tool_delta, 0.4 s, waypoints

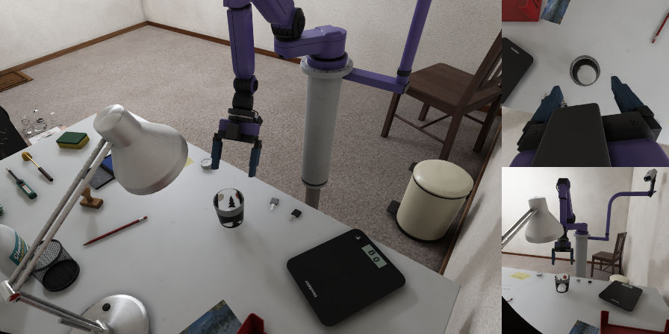R -79 533 591, -20 80 -56, -94 1 35, 94. Camera 674, -4 67 74, 100 6 0

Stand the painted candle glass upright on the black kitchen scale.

R493500580500501499500
